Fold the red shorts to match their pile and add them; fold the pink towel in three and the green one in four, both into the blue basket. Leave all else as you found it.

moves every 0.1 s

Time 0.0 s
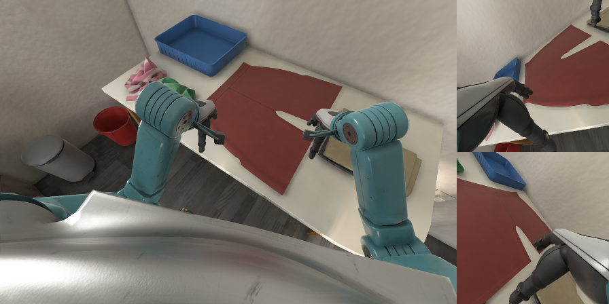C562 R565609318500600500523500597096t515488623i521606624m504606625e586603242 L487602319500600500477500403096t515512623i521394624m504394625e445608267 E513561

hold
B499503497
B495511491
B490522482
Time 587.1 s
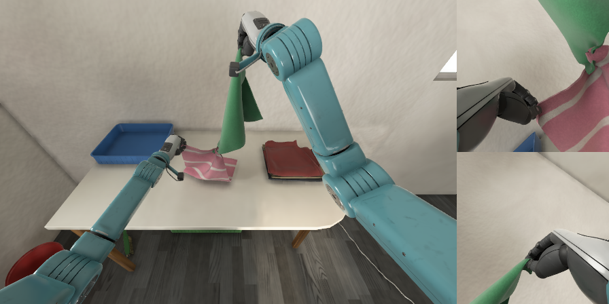C542 R513528379484562577487421560000t515546621i522555626m506554624e564571300 L454619388513571569487571430000t521452621i522443627m505456620e422605269 E500542

R496500517 L496500517 B484496500
R497500517 L496500517 B485496500
R496500515 L496499515 B485497500
R495500514 L496500514 B485497500
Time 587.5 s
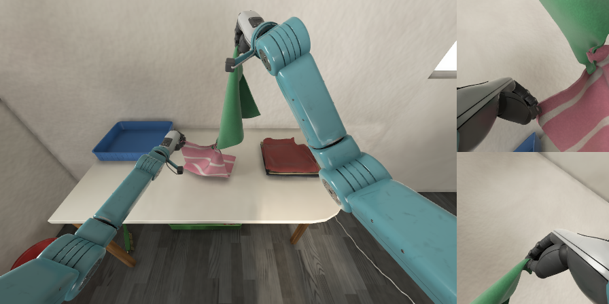C542 R511528386484562577487421560000t515546621i522555626m506554624e562568301 L452619394513571569487571430000t521452621i522443627m505456620e423601275 E500542

R496500514 L496500514 B486497500
R497500513 L497500514 B487496500
R498500513 L497500513 B488497500
R498500512 L498500511 B489497500
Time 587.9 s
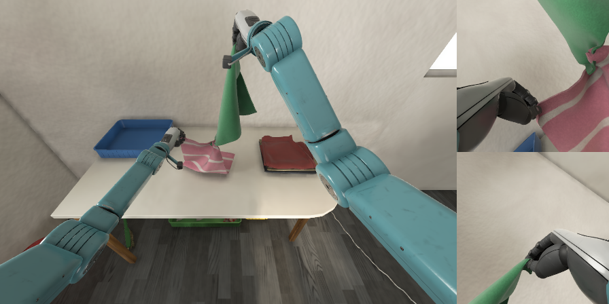C542 R510528392484562577487421560000t515546621i522555626m506554624e560565301 L451619400513571569487571430000t521452621i522443627m505456620e424596280 E500542

R497499510 L497500510 B489498500
R497499509 L497500510 B490498500
R498499508 L498500508 B492498500
R498501507 L498500507 B494498500
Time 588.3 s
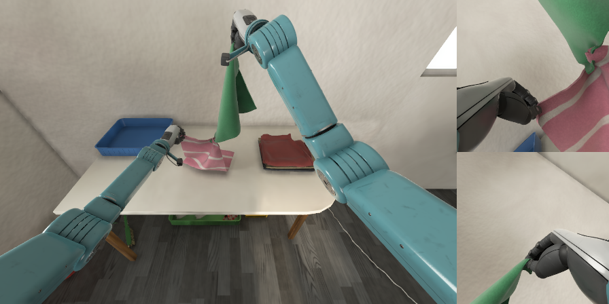C542 R509528396484562577487421560000t515546621i522555626m506554624e558563302 L450619404513571570487571430000t521452621i522443627m505456620e425592285 E500542

R499501506 L499500506 B495499500
R499500504 L499500504 B497499500
B498499500
hold
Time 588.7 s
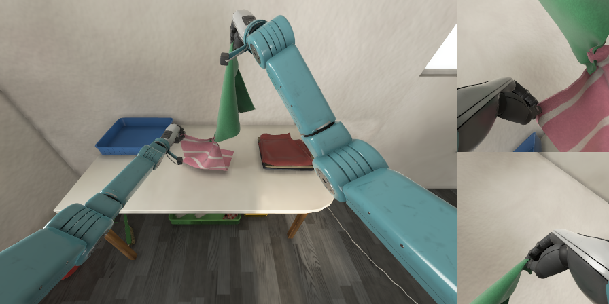C542 R508528397484562577487421560000t515546621i522555626m506554624e557562302 L450619405513571569487571430000t521452621i522443627m505456620e426591286 E500542

hold
hold
hold
hold
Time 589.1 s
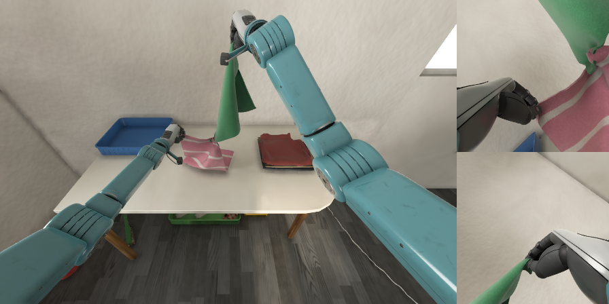C542 R508528397484562577487421560000t515546621i522555626m506554624e558562302 L450619405513571569487571430000t521452621i522443627m505456620e426591286 E500542

hold
hold
hold
hold
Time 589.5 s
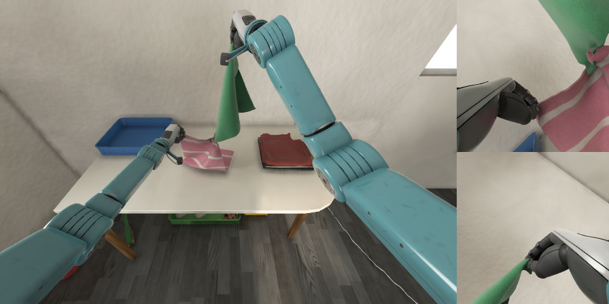C542 R508528397484562577487421560000t515546621i522555626m506554624e558562302 L450619405513571569487571430000t521452621i522443627m505456620e426591286 E500542

hold
hold
hold
R500506491e508506499 L500506492499500500500
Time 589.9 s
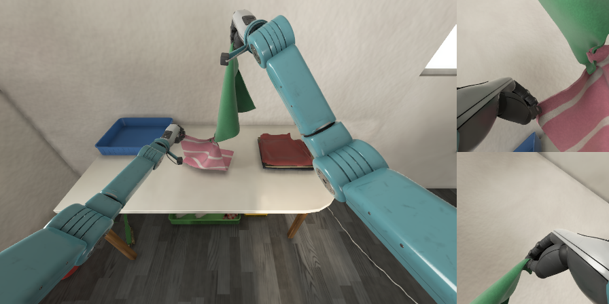C542 R508528396484561577487421560000t515546621i522555626m506554624e558562302 L450619405513571569487571430000t521452621i522443627m505456620e426591286 E500542

R500513482e516513497 L500513484
R500517477499500500500e519515496 L499516480498500501500
R500517477e519512496 L500515481498500501500
R500517479e520509496 L500515482498500500500
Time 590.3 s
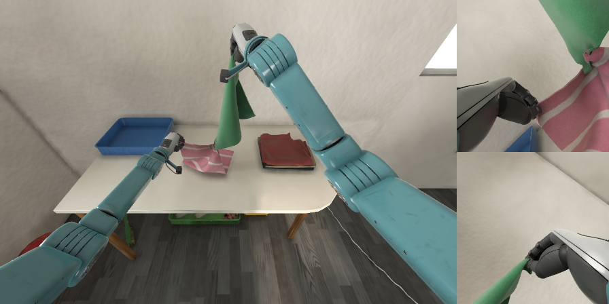C542 R508535387484562577487421560000t515546621i522555626m506554624e565567300 L450626397512573567487568428000t521452621i522442627m505456619e424597279 E500542

R500517479499500500500e519508496 L500516481498500500500
R500517479 L500516481498500500500
R500516478498500500500e505518492 L500516481498500501500
R500516478e502519491 L500515482498500501500
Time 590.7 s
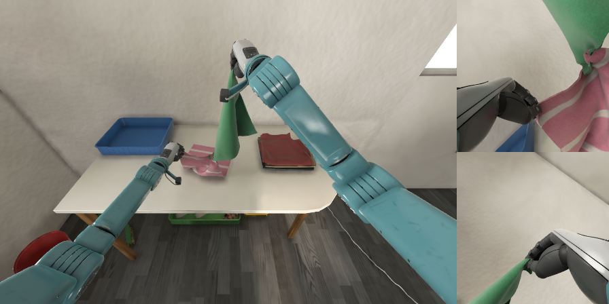C542 R508542378484563576487422561000t515546621i522555626m506554624e570573298 L449633389512575565487566426000t521452621i522442627m505456619e423603271 E500542

R500515479 L500515481498500500500
R501516479 L500515481498500500500
R500516479499500499500 L500515482498500500500
R500515479 L500515482498500501500
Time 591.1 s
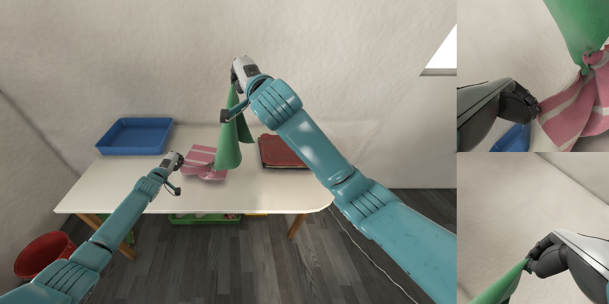C542 R508548369484563576487423562000t515546621i522555626m506554624e572580294 L449639381512577563486564424000t521452621i522442627m505456619e422607264 E500542

R500515479499500500500 L500515482498500501500
R500516479 L500515482498500500500
R500516479499500500500 L500515482498500500500
R500515479 L500515482498500501500
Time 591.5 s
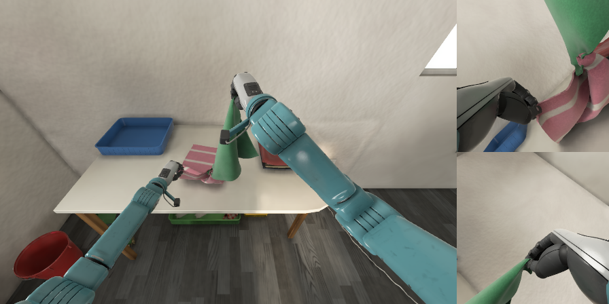C542 R508555360484564575487423562000t515547621i522555626m506554624e574587289 L449646373511579561486562422000t521452621i522442627m505456619e422610257 E500542

R499515479499500500500 L501514482497500501500
R500515479 L501514482497500500500
R500515479499500499500e505510490 L500514482497500500500
R500515479e505509490 L500515482497500501500
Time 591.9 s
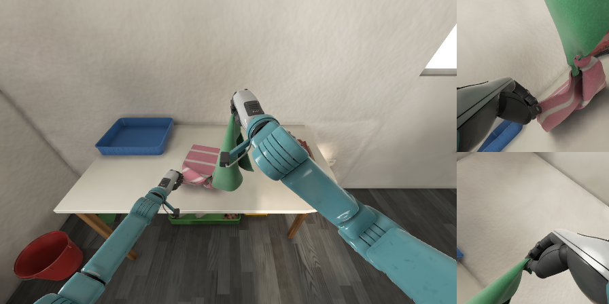C542 R508561351485565575486424563000t515547621i522555626m506554624e576592284 L449652365511581557486558420000t521452621i522442627m505456619e422612251 E500542

R500514479499500500500e504510489 L500514482497500501500
R500515479e503511488 L500514482497500500500
R500515479499500500500 L500514482497500500500
R500514479 L500514483497500501500
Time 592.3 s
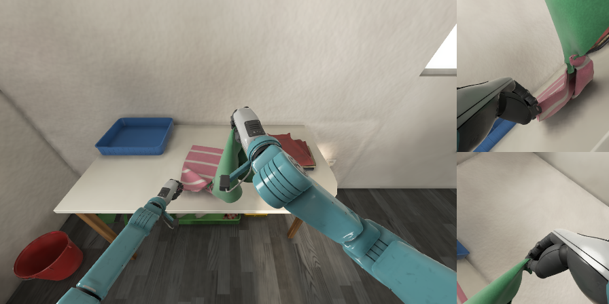C542 R508568342484565574487424564000t515547621i522555626m506554624e578597279 L449658357510584554485555418000t521452621i522442627m505456619e421614245 E500542

R500514480499501500500 L500513483497500501500
R500514480 L500514483497500500500
R499514479499500500500 L500514482497500500500
R500515479 L500513483497500501500
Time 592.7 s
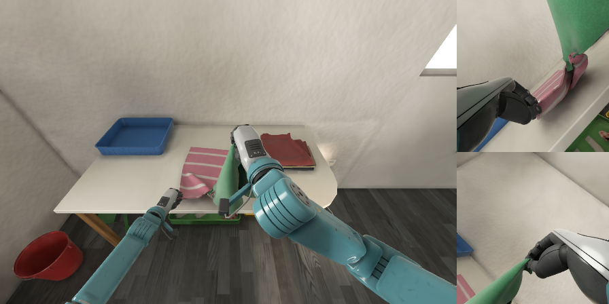C542 R508574333484566574487425565000t515547621i522555626m506554624e578602273 L449664350509586550485551415000t521452621i522442627m505456619e421615239 E500542

R500515480499500499500e504508487 L500513483497500501500
R500514480e504507488 L500513483497500501500
R500512481499500500500 L500512484497500500500
R500508487 L500508489
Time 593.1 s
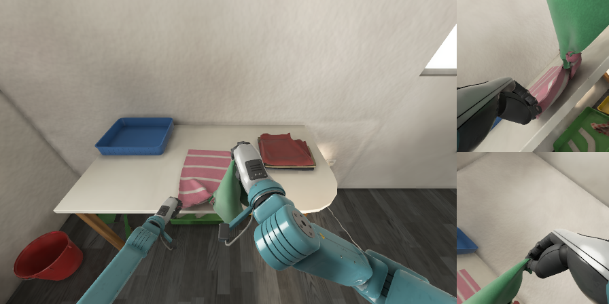C542 R508579325485566573487425565000t515547621i522555626m506554624e580606267 L449669343509588547484547413000t521452621i522442627m505456619e422616234 E500542

L500503496499500500500
hold
hold
hold
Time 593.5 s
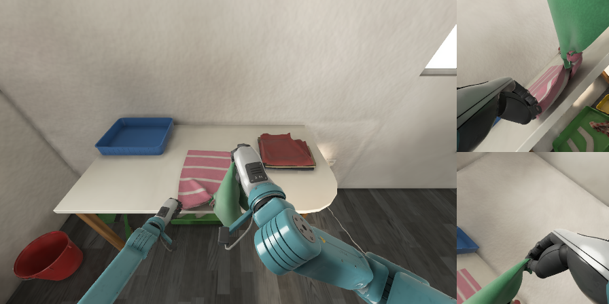C542 R508580324485567573487425565000t515547621i522555626m506554624e580606266 L449669342508588546484547413000t521452621i522442627m505456619e422616234 E500542

R500500500
hold
hold
hold
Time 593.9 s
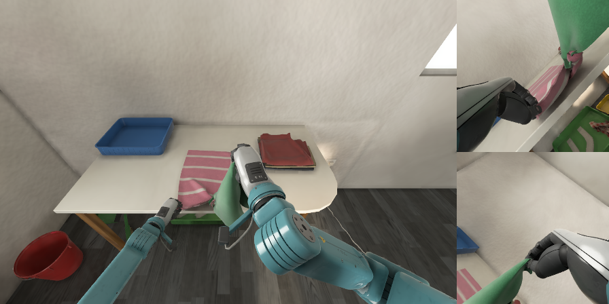C542 R508580325485567573487425565000t515547621i522555626m506554624e580606266 L449669342508588546484547413000t521452621i522442627m505456619e422616234 E500542

hold
hold
hold
hold
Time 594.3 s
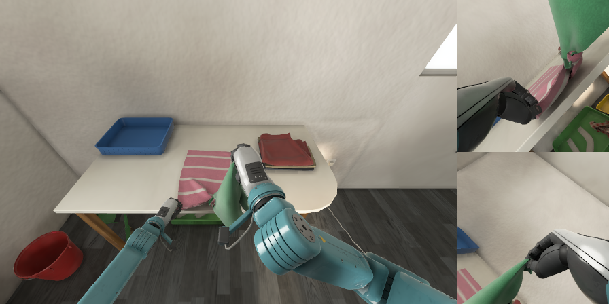C542 R508580325485567573487425565000t515547621i522555626m506554624e580606266 L449669342508588546484547413000t521452621i522442627m505456619e422616234 E500542

hold
hold
hold
hold
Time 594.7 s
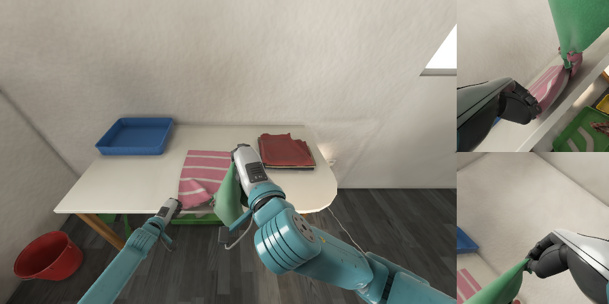C542 R508580325485567573487425565000t515547621i522555626m506554624e580606266 L449669342508588546484547413000t521452621i522442627m505456619e422616234 E500542

hold
hold
hold
hold
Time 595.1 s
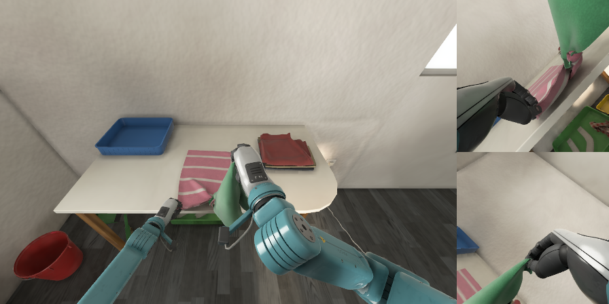C542 R508580325485567573487425565000t515547621i522555626m506554624e580606266 L449669342508588546484547413000t521452621i522442627m505456619e422616234 E500542

hold
hold
hold
hold
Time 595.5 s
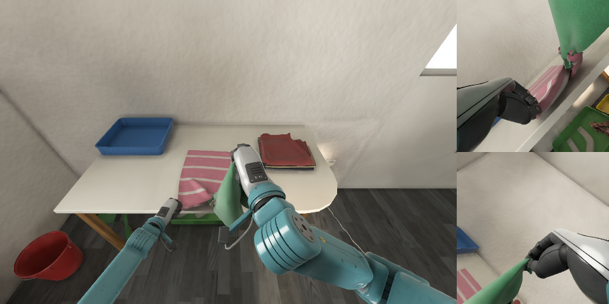C542 R508580325485567573487425565000t515547621i522555626m506554624e580606266 L449669342508588546484547413000t521452621i522442627m505456619e422616234 E500542

hold
hold
hold
hold
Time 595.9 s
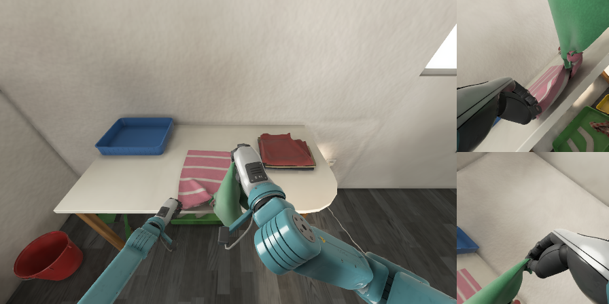C542 R508580325485567573487425565000t515547621i522555626m506554624e580606266 L449669342508588546484547413000t521452621i522442627m505456619e422616234 E500542

hold
hold
hold
hold
